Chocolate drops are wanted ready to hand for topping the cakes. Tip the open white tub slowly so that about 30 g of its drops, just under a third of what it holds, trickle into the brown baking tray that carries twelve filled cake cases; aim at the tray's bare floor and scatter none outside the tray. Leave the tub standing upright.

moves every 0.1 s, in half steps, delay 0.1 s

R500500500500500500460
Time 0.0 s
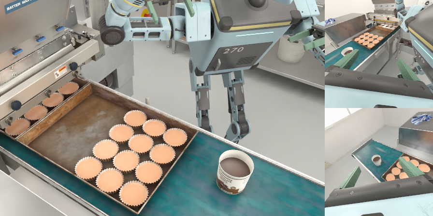C542 R515609473532545417406505466110e456649528 L627641491408537486497530595110e706690515

R503502493500500500460
R507508486503498501460
R515518468505496504460
R524526446508494504460
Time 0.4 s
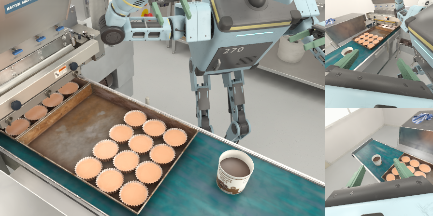C542 R516610471533547418406505466075e457648528 L627641491408537486497530595110e706690515

R531536431509494503500
R535544426509494503500
R537552425509492503500
R535556426509492506500
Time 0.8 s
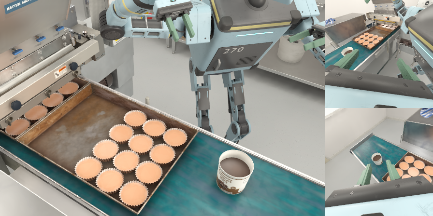C542 R523618456535554423408505462042e457643528 L627641491408537486498530595110e706690515

R534560428509494506500
R533564430509494503500
R531566434508492502500
R529568435508492504500
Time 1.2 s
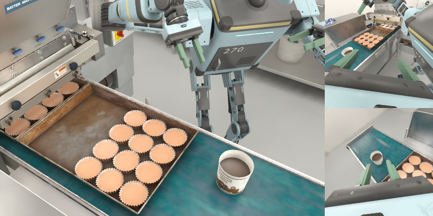C542 R531632440536561429410504457042e460634526 L627641491408537486497530595110e706690515

R529572435508494504500
R531574439507494503500
R528576441507494503500e528476455
R526576442508494504500
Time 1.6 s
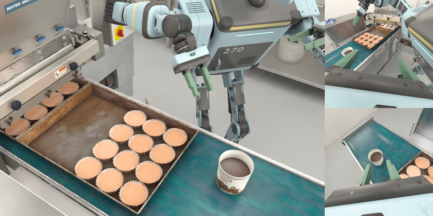C542 R538648426538566435412504453042e465625519 L627641491408537486497530595110e706690515

R526580442508494504500
R526578445507494503500
R525580447507496503500
R524582449507496503500
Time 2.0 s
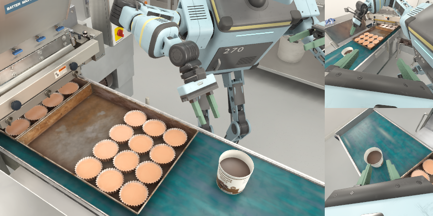C542 R543665414538571441414504449042e473621508 L627641491408537486497530595110e706690515

R523578451507496503500
R522572454506496501500
R517558465503496501500
R509538477501498502500
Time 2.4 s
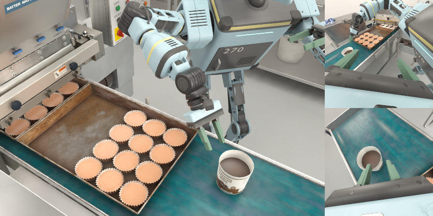C542 R548682403538575446415505447042e482621495 L627641491408537486497530595110e706690515

R505516489
R502504496500500500500
hold
hold
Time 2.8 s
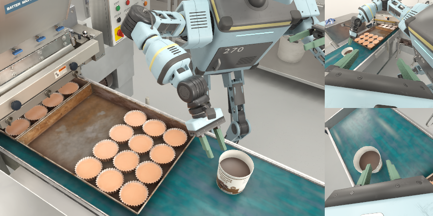C542 R549686401538575446416505446042e485623491 L627641491408537486497530595110e706690515

R500502500
R504506495
R508512490
R513522480
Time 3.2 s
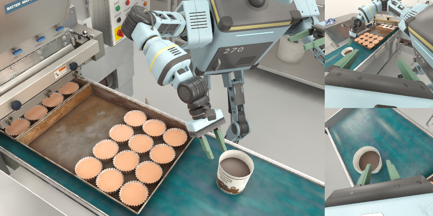C542 R550687400538575446416505446042e486623491 L627641491408537486498530595110e706690515

R517534472
R521538470
R521538470
R520538468
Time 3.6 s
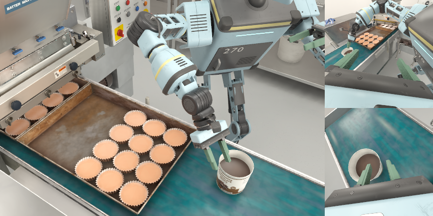C542 R554694394538575447416505446042e491626485 L627641491408537486498530595110e706690515

R516536470
R513526477
R508516487
R504508495
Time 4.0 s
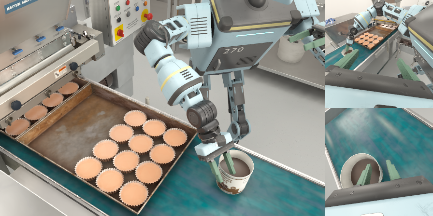C542 R557701389538575447416505446042e497630479 L627641490408537486498530595110e706690515

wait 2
R500500500500500500460
R500500500500500500460
R500500500500500500460
hold
R500500500500500500461
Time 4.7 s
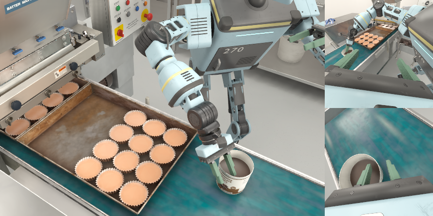C542 R557701388538575447416505446039e498631478 L627641491408537486498530595110e706690515

hold
hold
hold
hold
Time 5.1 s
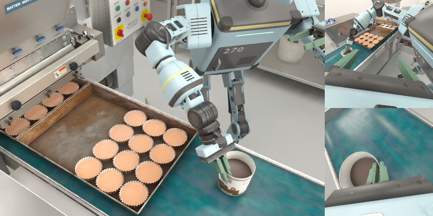C542 R558701389538575447416505446007e498631478 L627641491408537486498530595110e706690515

hold
hold
R499494498
R497484499
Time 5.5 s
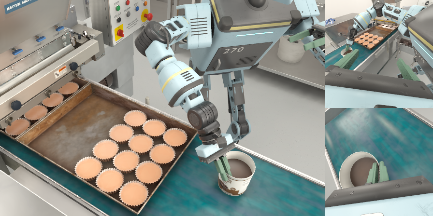C542 R557701389538575447416505446007e498631478 L627641491408537486498530595110e706690515

R496464501
R489450505e481490515
R472442511500504500500
R450444519500508500500
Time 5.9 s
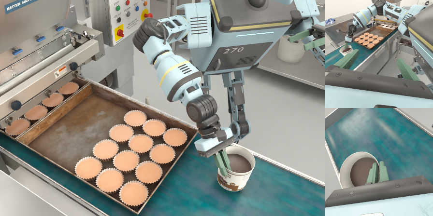C542 R555693389538575446416504447007e496629480 L627641491408537486498530595110e706690515

R429448523502512499500
R413460528502516499500
R406470531500520500500
R404480532500522500500
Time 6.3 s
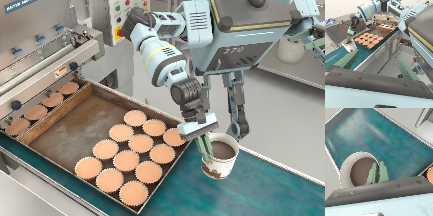C542 R539683395532575443410505456007e486624490 L627641491408537486498530595110e706690515

R402486533500522500500e443510559
R399490533500522500500e443522559
R399496533500524500500e448528558
R399498533500524500500e450536559
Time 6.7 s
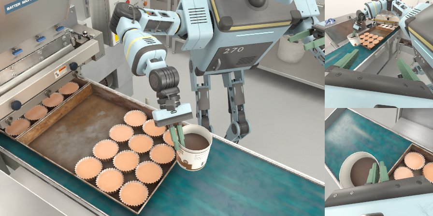C542 R517679402522575438404504471007e473626503 L627641491408537486498530595110e706690515

R399500533500522500500e454546557
R398500534500522500500e455562556
R395500533500524500500
R397500532500524500500
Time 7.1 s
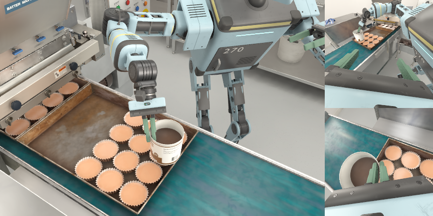C542 R494679409511575435401504488007e463636516 L627641491408537486498530595110e706690515

R399500533500524500500
R399500533500524500500
R396498535502524503500
R394494536507524510500
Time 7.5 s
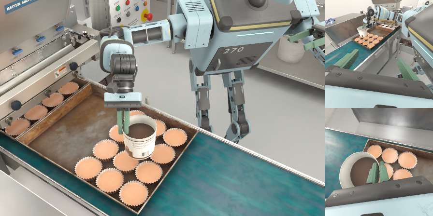C542 R472679416500575434400504505007e457659524 L627641491408537486498530595110e706690515

R394486536511520517500
R393482537514518522500
R395480538519514526500
R397480539521510529500
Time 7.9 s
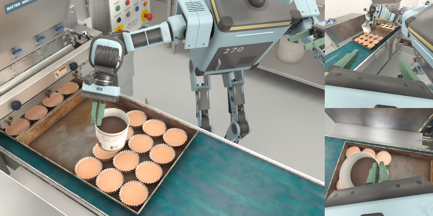C542 R449677424480580443402490519007e458666526 L627641491408537486498530595110e706690515

R403480538521508529500
R407484537521508529500
R410486535523508528500
R414492533523508528500
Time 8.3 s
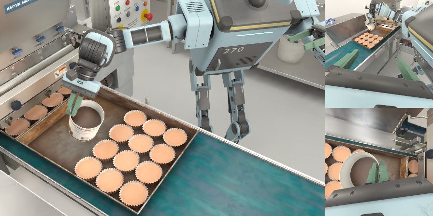C542 R429673432460581458408466521007e457662525 L627641491408537486498530595110e706690515

R420494531523506528500
R429498530525506527500
R448498522524504525500
R464498514520502523500
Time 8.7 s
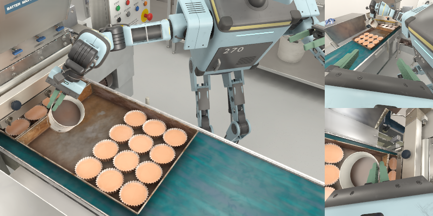C542 R412672439443578474418445517007e457657525 L627641491408537486498530595110e706690515

R481502508519502521500
R492504505518500520500
R498506504517500518500
R498506504517500518500
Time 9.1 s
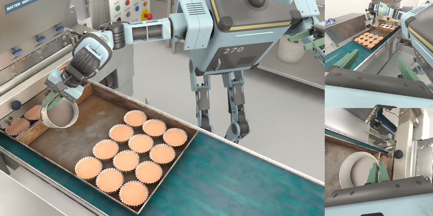C542 R409673441431571485428431509007e458653523 L627641491408537486498530595110e706690515

R497506502517500518500
R497508502517500518500
R498512504517500518500
R498512504519500518500
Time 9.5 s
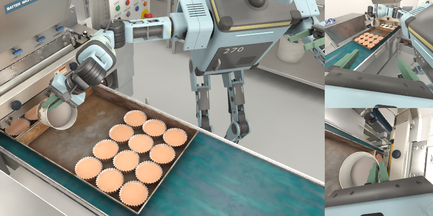C542 R408675441422562493438421500007e458650521 L627641491408537486498530595110e706690515

R498514504519500518500
R497516502517500518500
R498518501515500516500
R498516501514500515500
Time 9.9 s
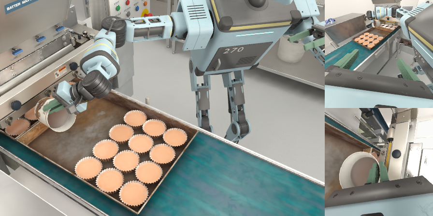C542 R407679442414550501450414489007e460647519 L627641491408537486498530595110e706690515

R499512503510500512500
R499506503507500507500
Re501504497
hold
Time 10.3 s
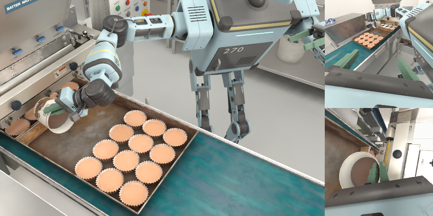C542 R407681442410544504456412483007e461644516 L627641491408537486498530595110e706690515

hold
hold
R500500500
hold
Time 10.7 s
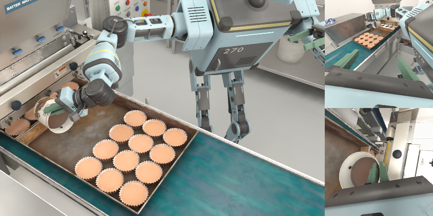C542 R407681442410544504456412483007e461645516 L627641491408537486498530595110e706690515

hold
hold
hold
hold
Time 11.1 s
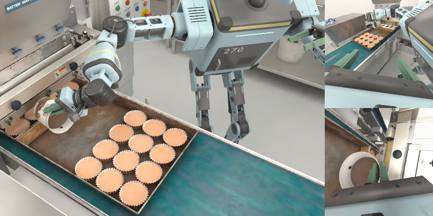C542 R407681442410544504456412483007e461645516 L627641491408537486498530595110e706690515

hold
hold
R501500502502500503500
R501502502503502505500
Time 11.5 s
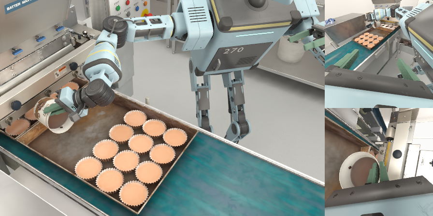C542 R407681442410544504456412483007e461645516 L627641491408537486498530595110e706690515

R502506503506502506500
R504506502508502509500
R504506502509502511500
R502506503510502508500
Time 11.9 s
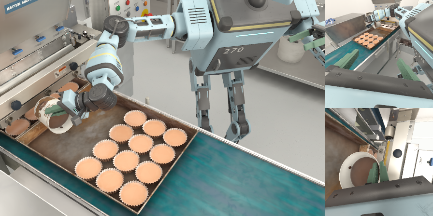C542 R408682442408538507461410479007e462644514 L627641491408537486498530595110e706690515

R502506503510502508500
R499504503509502511500
R498502501509500511500
R500502500509500511500
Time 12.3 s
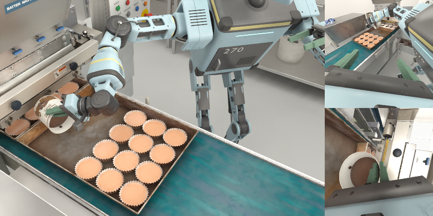C542 R408683443405531511467409473007e464642511 L627641491408537486498530595110e706690515

R500502500509500511500
R500500500511500509500
R499500503511500509500
R501500502509500511500
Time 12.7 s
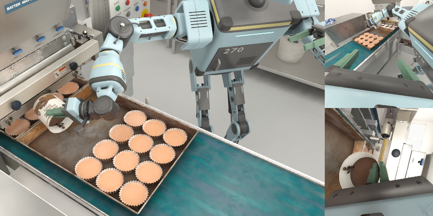C542 R408683443403523513474409466007e466642507 L627641491408537486498530595110e706690515

R500502500509500511500
R500500500508500509500
R500500500507500507500
R502500499
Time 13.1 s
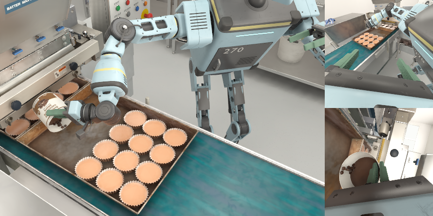C542 R408684443402515514481410461007e467641505 L627641490408537486498530595110e706690515

R516500485
R528500474501500502500
R507498493
R480500518
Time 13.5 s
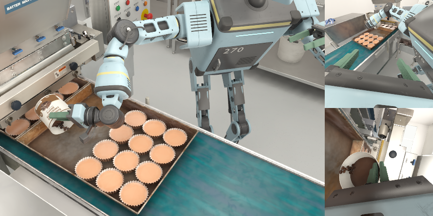C542 R411684440402513514482410459007e470641500 L627641490408537486498530595110e706690515

R493502507
R518500483
R507496493
R485498517e482508524
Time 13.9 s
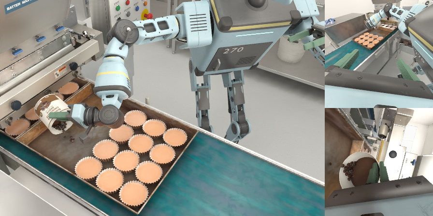C542 R411684440402513514482410459007e470641500 L627641490408537486498530595110e706690515

R494502509
R516502485
R508498490
R484498515
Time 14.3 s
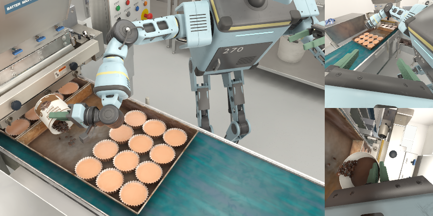C542 R411684440402513514482410460007e470641501 L627641491408537486498530595110e706690515

R489500512
R512500490
R520498480
hold
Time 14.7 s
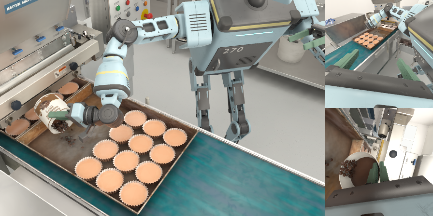C542 R411684440402513514482410460007e470641501 L627641491408537486498530595110e706690515

hold
R498500504
hold
hold
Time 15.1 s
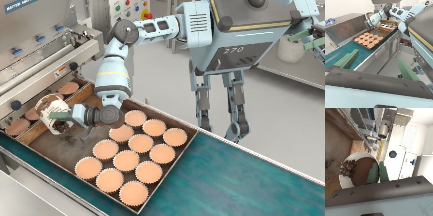C542 R411684440402513514482410460007e470641500 L627641491408537486498530595110e706690515

hold
R485500514
R477500523
R498500501
